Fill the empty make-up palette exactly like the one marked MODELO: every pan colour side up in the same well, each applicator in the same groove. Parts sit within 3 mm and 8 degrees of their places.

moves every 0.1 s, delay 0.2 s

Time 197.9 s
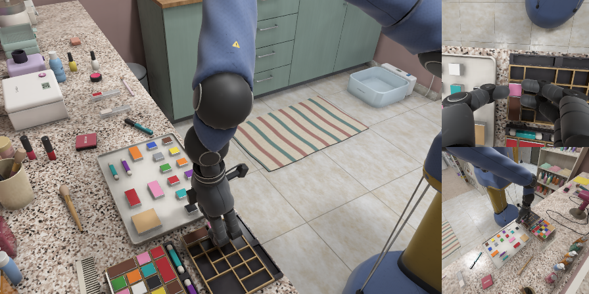C539 R500660376504599513548509413018t500478659i515519660m485519660e514513455

R501500499497500501500
R501502501494500502500
R502502503492500502500
R502501502492500502500
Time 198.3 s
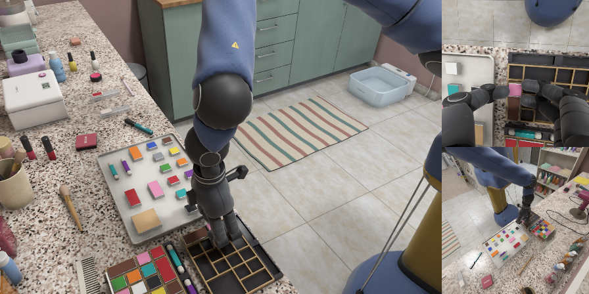C539 R500661375503600509548507413018t500478659i515519660m485519660e513515459

hold
R502499500
hold
hold
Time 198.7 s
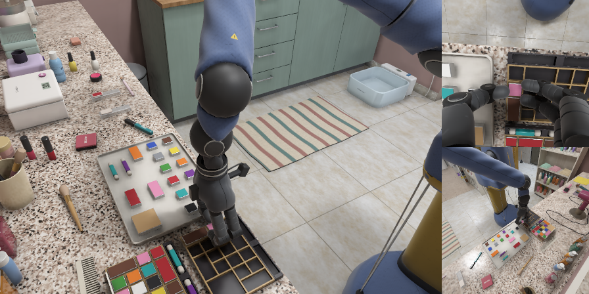C539 R500661375501600502548501412018t500478659i515519660m485519660e513518466

R501499501t500505497i500496498m500496498
Rt500502499i500499499m500499499
Rt500499500i500501500m500501500
R501496500t500497500i500502500m500502500
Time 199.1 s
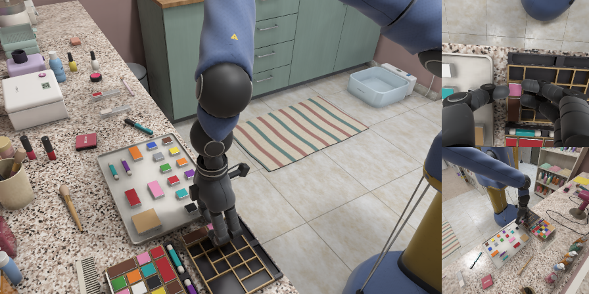C539 R500662376501600502548501412019t500478659i515520660m485520660e514518466

R500490501t500496500i500504500m500504500
R498484505
R492481514t500499500i500502500m500502500
R485482524
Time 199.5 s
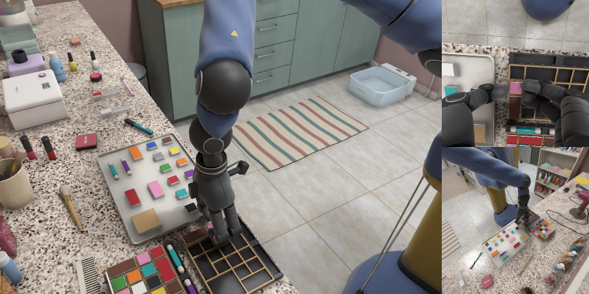C539 R499658377501600502548501412025t500475659i515523660m485523660e515517469

R478486533499500501500
R474490539
R472495542e508515537
R472498542e506518532
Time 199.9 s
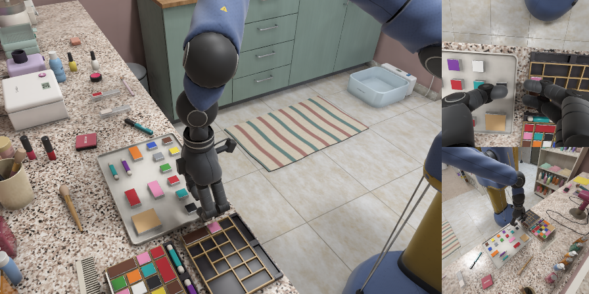C539 R490653390501600500548500412026t500475659i515523660m485523660e519518484

R474501539
R477502535
R481505530
R485506524
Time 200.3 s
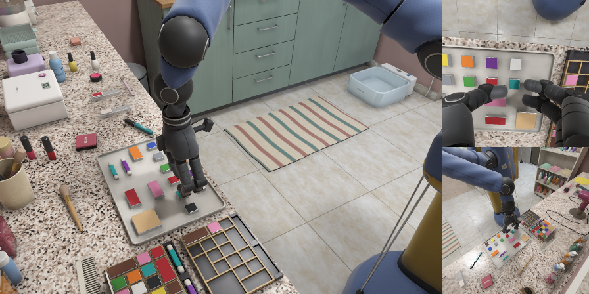C539 R478653406501600500548499413026t500475659i515523660m485523660e522525497

R490507516
R494505508
R498503503
hold
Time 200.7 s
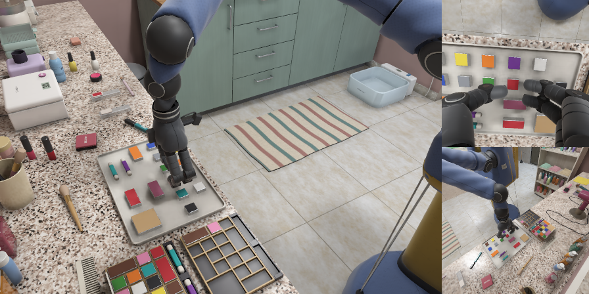C539 R473657414501600500548500412026t500475659i515523660m485523660e523528501

hold
hold
R501499500
hold
hold
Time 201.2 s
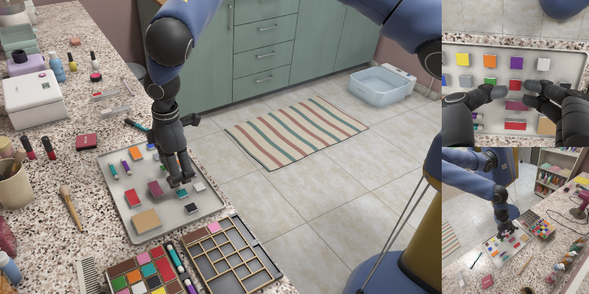C539 R473657414500600501548500412026t500475659i515523660m485523660e523528501

hold
R502505501
R502512501499500500500
R502512501
R502506501t500505500i500496500m500496500
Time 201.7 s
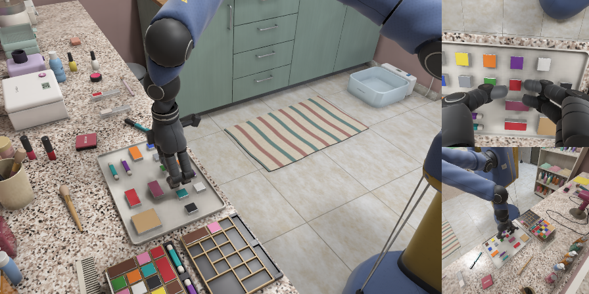C539 R473659414500600501548500412026t500475659i515523660m485523660e522530501

R502501500t500506500i500495500m500495500
R501499499i500495500m500495500
R500498499t500504500i500495500m500495500
Rt500500498i500499499m500499499
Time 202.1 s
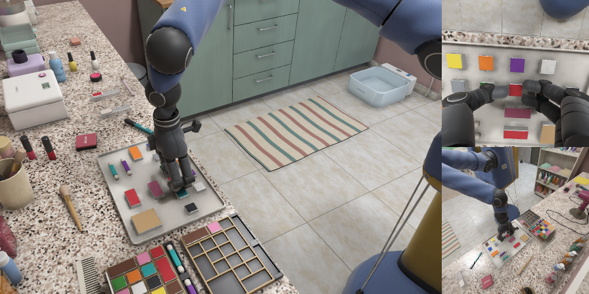C539 R473662414501600500548500412019t500479659i515520660m485520660e522531501

Rt500503497i500497498m500497498
Rt500505496i500496497m500496497
R502497500
R503490498t500507497i500495498m500495498
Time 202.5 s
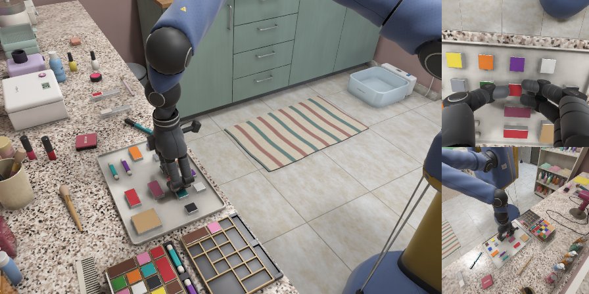C539 R473662414501600500548500412019t500478659i515519660m485519660e522531501

R505483495501500500500
R513479488502500500500
R521480479503500499500
R529483470503500499500
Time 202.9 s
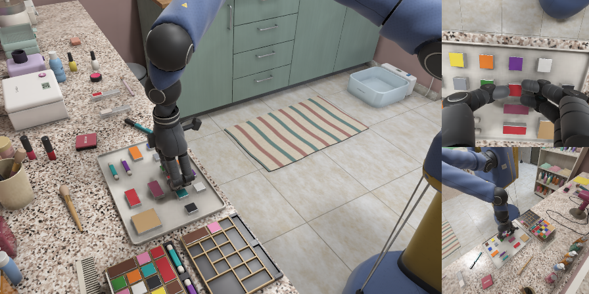C539 R474658413500600501548500412018t500479659i515520660m485520660e522527499

R535489464503500499500
R538494462503500499500
R538498461503500498500e489489460
R535501464503500498500e489492461
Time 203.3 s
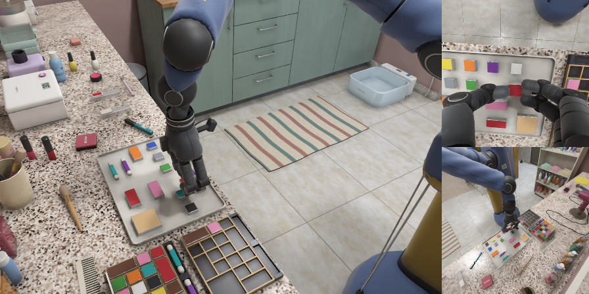C539 R487652400501600506548504413018t500479659i515520660m485520660e520517485

R533503467502500498500
R528505472502500498500
R522507478502500499500
R514507486501500499500
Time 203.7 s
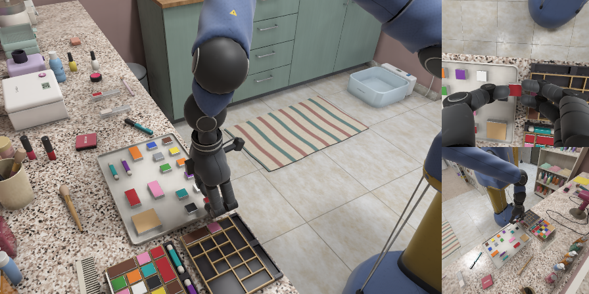C539 R501654385503599510548508413018t500479659i515520660m485520660e517513467

R509506492501500499500
R505503497
R503501498
hold
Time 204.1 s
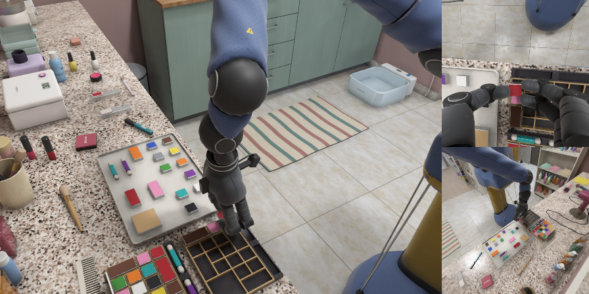C539 R506657380504599513548510413018t500479659i515520660m485520660e515512460

hold
hold
hold
R501499500
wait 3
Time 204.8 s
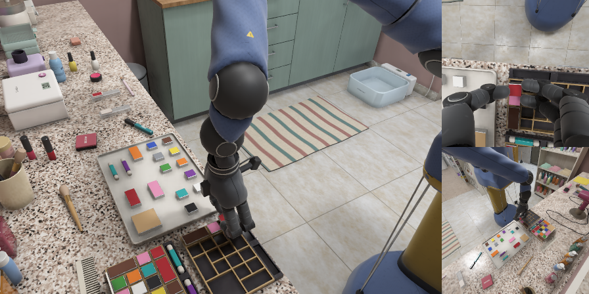C539 R507658379504599513549509413018t500479659i515520660m485520660e515513460

R502499500
R502501501
R502503501
R502504500
R501503499
R500501498
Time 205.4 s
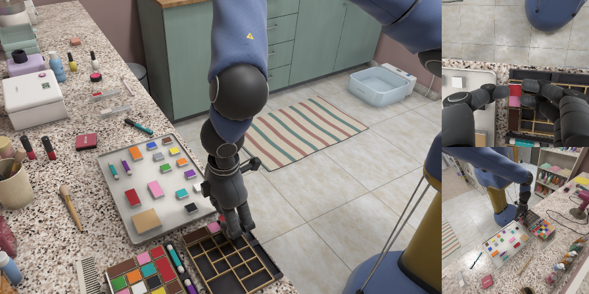C539 R507659379504599513549509413018t500479659i515520660m485520660e514513460

R501500499498500500500
R501501500495500501500
R501501502493500502500
R502501503492500503500
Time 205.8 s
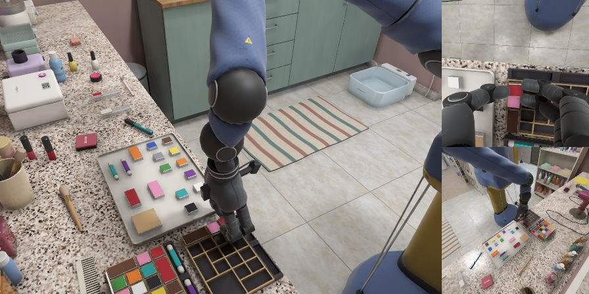C539 R507660379504599511548508413018t500479659i515520660m485520660e514515462

R502500502493500503500
hold
R501499499499500500500
hold
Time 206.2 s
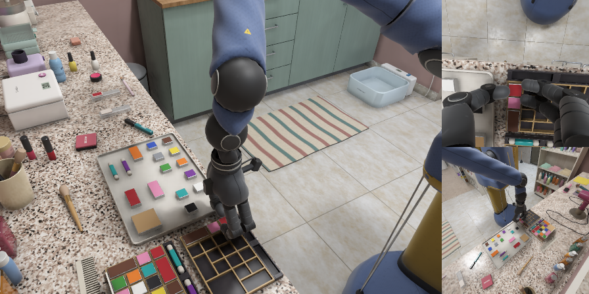C539 R507661380501600501548501413018t500479659i515520660m485520660e515519472

hold
R501499501t500503498i500497498m500497498
Rt500501500i500499500m500499500
Rt500499500i500501500m500501500
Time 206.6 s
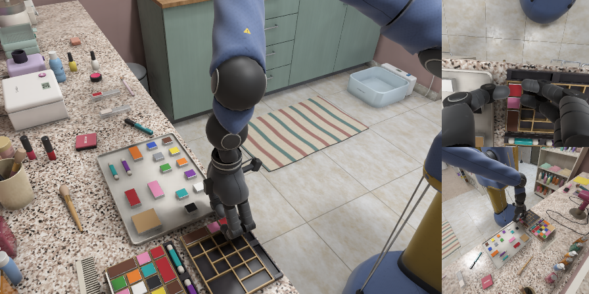C539 R507661379501600501548500413018t500479659i515520660m485520660e515519472

R501496500t500497500i500503500m500503500
R500490502t500496500i500504500m500504500
R497484505
R490481514
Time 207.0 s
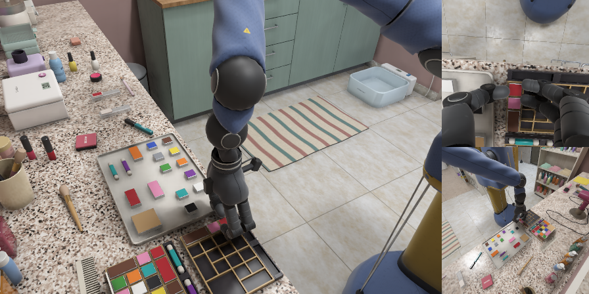C539 R507661380501600501548500413022t500477659i515521660m485521660e515518473

R481482523
R473486532e508512536
R469491539
R466495541
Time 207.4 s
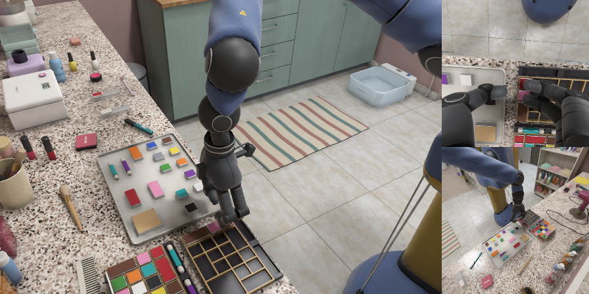C539 R500654387501600500548500413026t500475659i515524661m485524660e519519485

R465497540
R466499540501500501500t500501499
R466499541
R468501540
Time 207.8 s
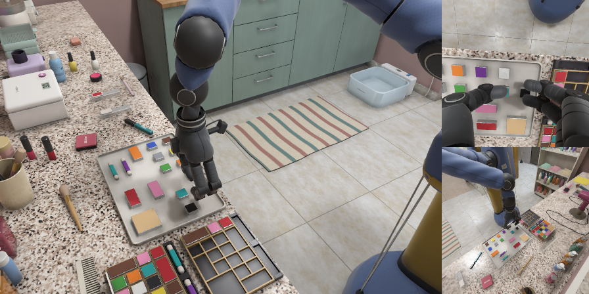C539 R485652404502600500549499413026t500475659i515524661m485524660e523526500

R471502535e504517518
R476505529e501517513
R481507523e500512508
R488507515e499506503
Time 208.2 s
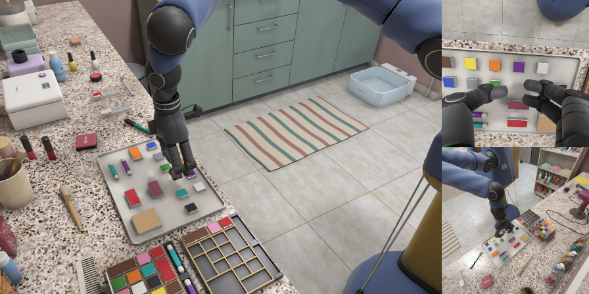C539 R471654420502600499548498413026t500476658i515524661m485524660e526533509

R494506508e499505502
R498503503e499503501
R501500501500500501500e499502500
hold
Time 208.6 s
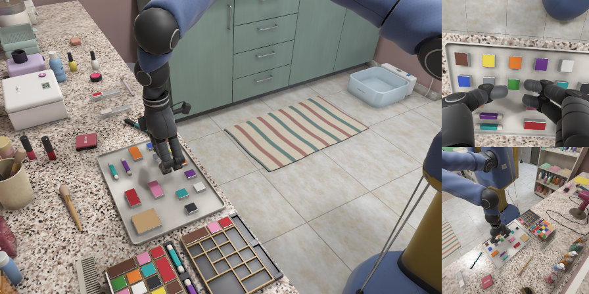C539 R466657426501600500548499413026t500476658i515524661m485524660e525535510

hold
R501499500
hold
hold
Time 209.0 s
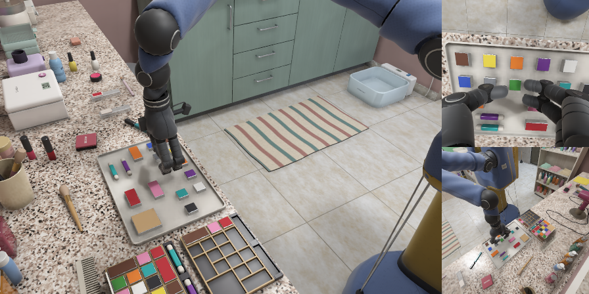C539 R466657426500600500548500413026t500476658i515524661m485524660e526535510

hold
R502505500
R502512501
R502512501
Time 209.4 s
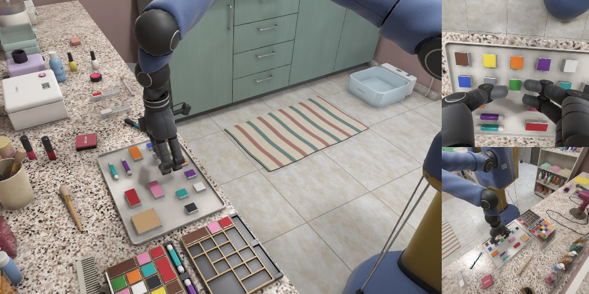C539 R466658426500600500548500413026t500476658i515524661m485524660e525535510

R501506500t500504500i500495499m500495499
Ri500494499
Rt500504501m500495500
R500498500t500503500i500495500m500495500
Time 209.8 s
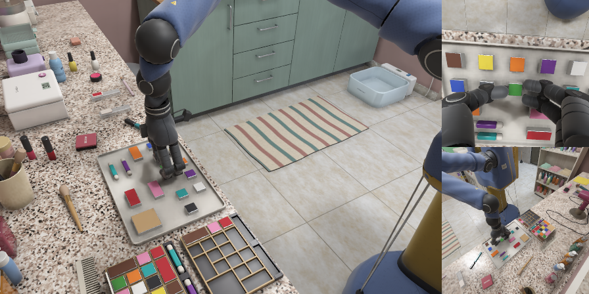C539 R466662426501600500548500413020t500478658i515520660m485521660e525537510

R500499500t500500499i500499499m500499499
Rt500502497i500497498m500498498
Rt500505496i500496497m500496497
R502497499i500496498
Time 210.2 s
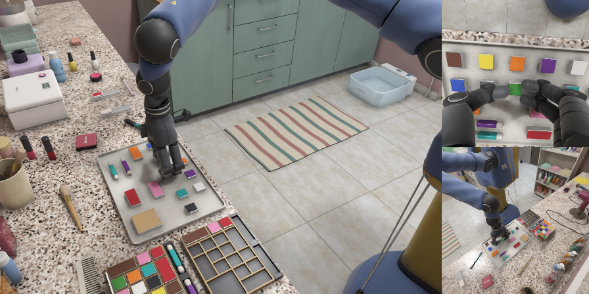C539 R466662426500600500548500413019t500478659i515519660m485519660e525537509

R503490498501500500500t500506497i500495498
R503483495m500495498
R506479485501500500500
R511480475502500500500
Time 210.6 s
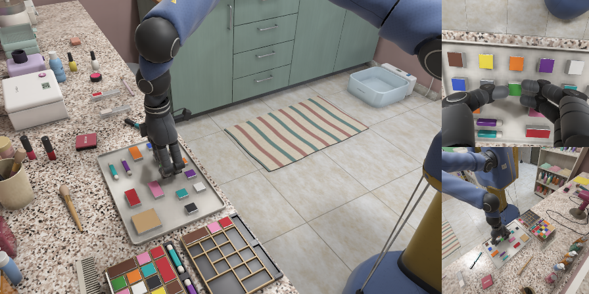C539 R467659425500600501549500413019t500478658i515519660m485519660e525534508

R515483463503500499500
R517488455
R519493451502500499500
R519497452502500499500
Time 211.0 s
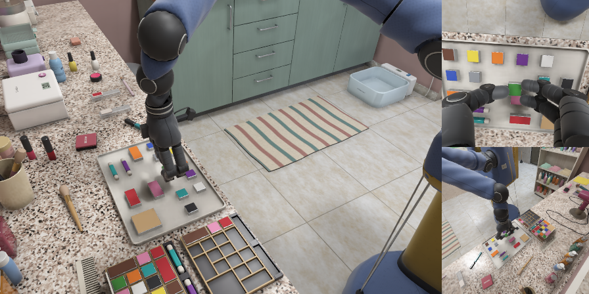C539 R472653410501600504548503413019t500478658i515519660m485519660e521524495

R519498452
R519498451501500499500
R520498452501500499500e489494454
R519499451501500499500e490496455
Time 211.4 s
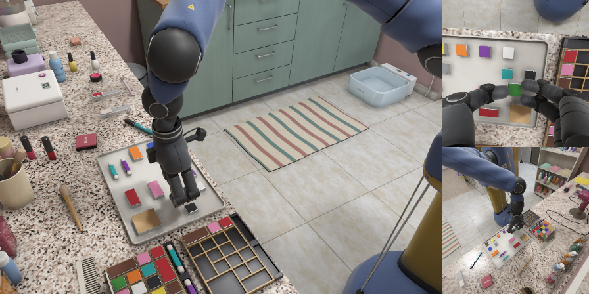C539 R480652390502600508548506413019t500478658i515519660m485519660e516516473

R518501455501500499500e491498456
R516502459501500499500
R514505466501500499500
R511507473501500500500
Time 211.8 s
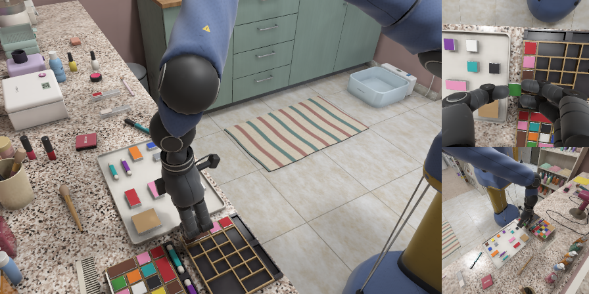C539 R487653370503599511548508413019t500478658i515519660m485519660e513513453

R507507483501500500500
R505505490
R503503495
hold
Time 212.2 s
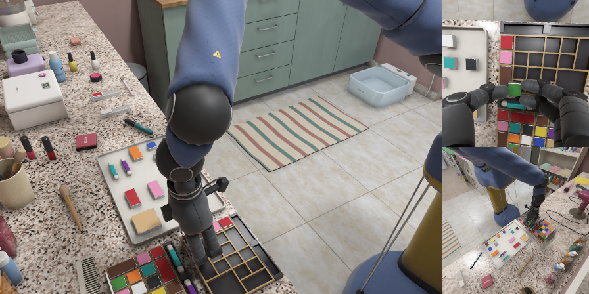C539 R490657362504599513548510413019t500478658i515519660m485519660e512514442

R501500500
hold
hold
hold
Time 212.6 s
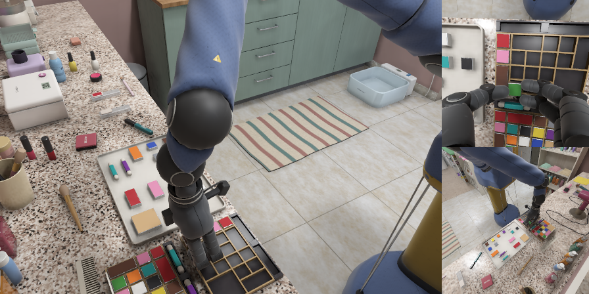C539 R490658361504599512549509413019t500478658i515519660m485519660e512514442

hold
R502499500
R502502500
R502504499500500499500
R501504499
hold
R500499498
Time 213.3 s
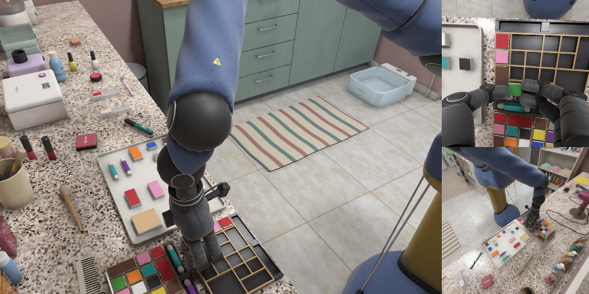C539 R491659361505599513549509413019t500478658i515519660m485519660e511515441

R501499498498500501500
R501501500496500502500
R501502502493500503500
R502501503492500502500
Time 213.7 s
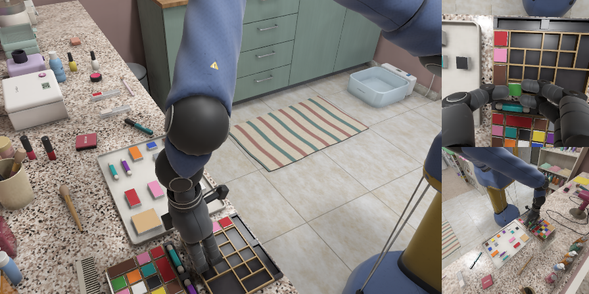C539 R490660361504599511548508413019t500478659i515519660m485519660e511516444

R502499502493500502500
hold
hold
Rt500505497i500497499m500497499
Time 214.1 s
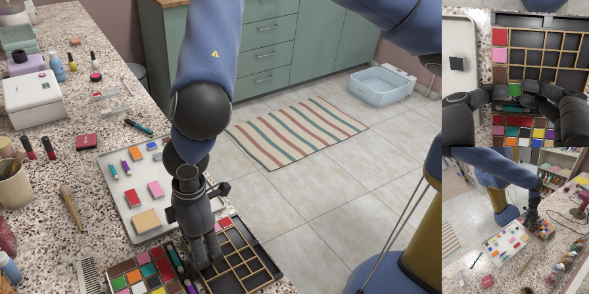C539 R490661361501600501548501413019t500478658i515519660m485519660e511518453

R501499500t500502499i500499500m500499500
Rt500499500i500501500m500501500
R501496501t500497500i500502500m500502500
R501490503t500496500i500503500m500503500
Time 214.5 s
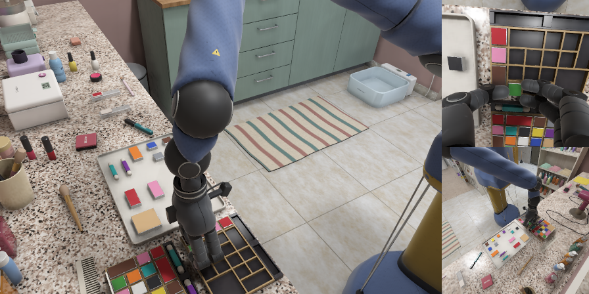C539 R490661361501600501548501412019t500478658i515519660m485519660e511519453

R500484507t500498500i500503500m500503500
R498481518
R497482530
R494487541i500501500m500501500e507506542
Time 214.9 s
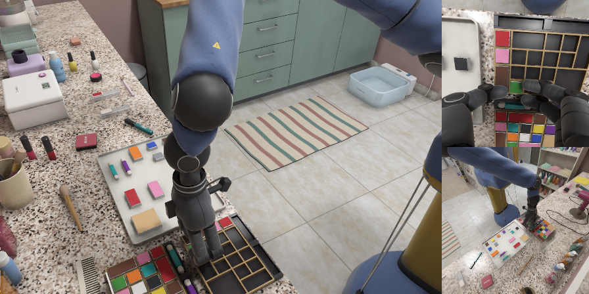C539 R490657364501600501548500412025t500475658i515522660m485522660e513516458

R492492548e507512548
R491496552
R492497552
R492498552
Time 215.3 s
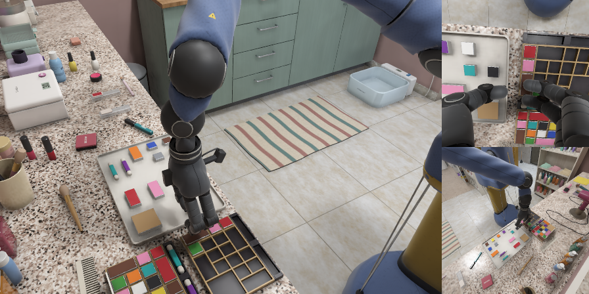C539 R487652382501600500548500413025t500475658i515523660m485523660e517520479

R491498551
R491499552
R491500552e514529546
R492501549501500501500e514532543
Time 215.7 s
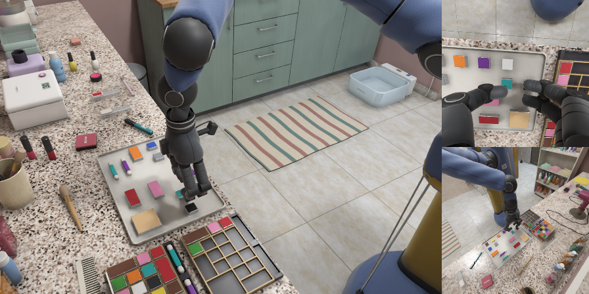C539 R482652404501600500549499413026t500475658i515523660m485523660e523528501

R493502545e514529537
R494504538e512516525
R495507529e510502515
R497507519e506494505
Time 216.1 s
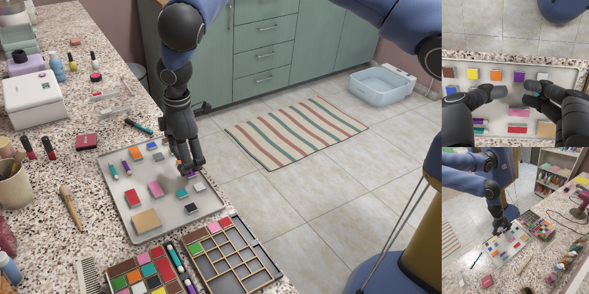C539 R479654424501600499549499413026t500475658i515523660m485523660e529540518

R499506511e503493501
R500503505e502491499
Re501489496
hold
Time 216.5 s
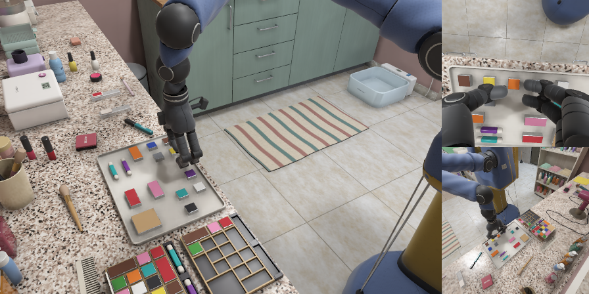C539 R477657431501600500549500413026t500475658i515523660m485523660e531537519

hold
hold
R501506500500501500500
R501512500
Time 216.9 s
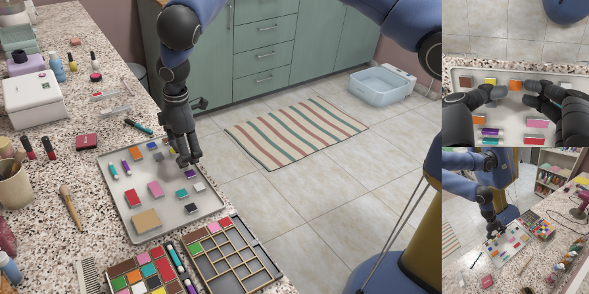C539 R477657432500600500549500413026t500475658i515523660m485523660e532535518

R502512500
R502506500t500505500i500496500m500496500
R501501499i500495500m500495500
Rt500505500i500495500m500495500
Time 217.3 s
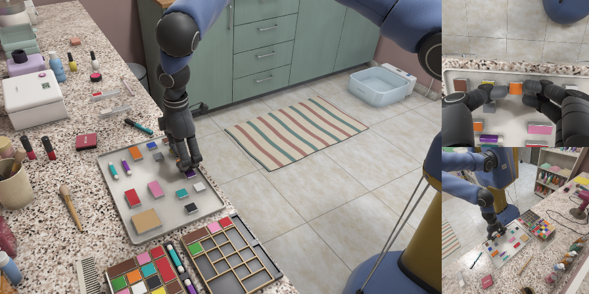C539 R477662432501600501548500412025t500475658i515523660m485523660e530537518

R500498499t500499500i500495500m500495500
Rt500501499i500499499m500499499
Rt500503497i500498498m500498498
Rt500506497i500497498m500497498
